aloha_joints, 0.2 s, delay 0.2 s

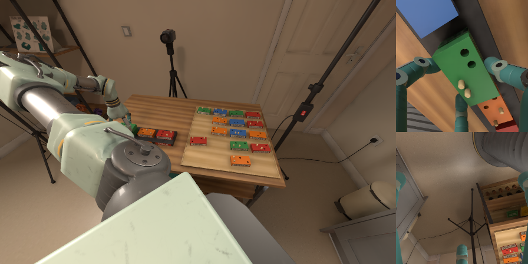R joints 106 56 -70 133 -111 137 122, 312 -247 295, 0 0 -100, 0 100 0, 142, tips 0 -82 147, 71 41 147, -71 41 147. L joints 56 121 -97 82 -84 68 -19, 48 740 72, -2 -1 -100, 68 73 -2, 59, tips 0 39 147, 32 -18 146, -31 -19 146. Torso joints 339. Base. Head 55 45. Camera 69 68 576, 40 58 -71, 82 -57 0
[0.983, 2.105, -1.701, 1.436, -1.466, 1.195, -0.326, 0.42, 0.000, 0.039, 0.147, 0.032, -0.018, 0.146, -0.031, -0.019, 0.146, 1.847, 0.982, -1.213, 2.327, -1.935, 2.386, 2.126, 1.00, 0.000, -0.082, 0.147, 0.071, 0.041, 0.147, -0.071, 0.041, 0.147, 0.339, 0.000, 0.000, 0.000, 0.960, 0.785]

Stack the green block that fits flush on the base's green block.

[1.003, 2.096, -1.727, 1.431, -1.469, 1.183, -0.321, 0.31, 0.000, 0.033, 0.145, 0.030, -0.014, 0.146, -0.030, -0.015, 0.146, 1.849, 0.981, -1.213, 2.325, -1.935, 2.387, 2.125, 1.00, 0.000, -0.082, 0.147, 0.071, 0.041, 0.147, -0.071, 0.041, 0.147, 0.338, 0.000, 0.000, 0.000, 0.959, 0.785]
